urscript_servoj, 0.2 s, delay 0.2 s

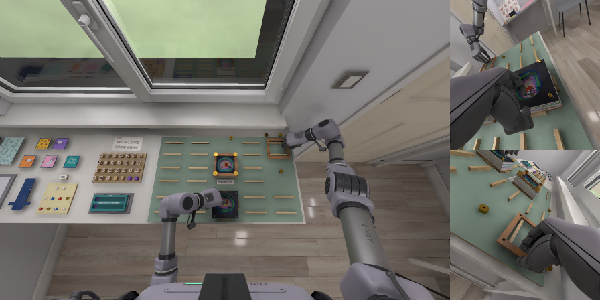R joints 42 25 20 -127 86 57, 535 -353 29, 0 0 -100, 1 100 0, 11, tips 15 32 125, 21 58 126, 5 58 127, -11 40 66, -27 38 59. L joints -25 -5 118 -148 86 105, 239 49 53, -4 0 -100, -28 96 1, 12, tips 15 -28 109, 23 -65 110, 5 -43 74, -11 -40 66, -27 -38 60. Torso joints 667. Base. Head 0 69. Camera 216 0 814, 36 0 -93, 0 -100 0
servoj([0.7406, 0.4421, 0.3576, -2.2182, 1.4947, 0.9861]) # right
rq_move(225) # right
set_thumb([0.015, 0.032, 0.125]) # right
set_index([0.021, 0.058, 0.126]) # right
set_middle([0.005, 0.058, 0.127]) # right
set_ring([-0.011, 0.040, 0.066]) # right
set_little([-0.027, 0.038, 0.059]) # right
servoj([-0.4333, -0.0803, 2.0604, -2.5872, 1.5047, 1.8275]) # left
rq_move(224) # left
set_thumb([0.015, -0.028, 0.109]) # left
set_index([0.023, -0.065, 0.110]) # left
set_middle([0.005, -0.043, 0.074]) # left
set_ring([-0.011, -0.040, 0.066]) # left
set_little([-0.027, -0.038, 0.060]) # left
set_torso([0.667])
set_base([0.000, 0.000, 0.0000])
set_head([0.0017, 1.1984])

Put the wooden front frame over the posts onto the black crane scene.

rq_move(255) # right
set_thumb([0.017, 0.048, 0.120]) # right
set_index([0.021, 0.052, 0.123]) # right
set_middle([0.005, 0.050, 0.123]) # right
set_ring([-0.011, 0.040, 0.063]) # right
set_little([-0.027, 0.038, 0.057]) # right
servoj([-0.3174, -0.0703, 2.0646, -2.5840, 1.5929, 1.8954]) # left
rq_move(223) # left
set_thumb([0.015, -0.027, 0.108]) # left
set_index([0.022, -0.065, 0.109]) # left
set_middle([0.005, -0.044, 0.074]) # left
set_ring([-0.012, -0.040, 0.066]) # left
set_base([0.000, 0.000, -0.0001])
set_head([-0.0008, 1.1981])
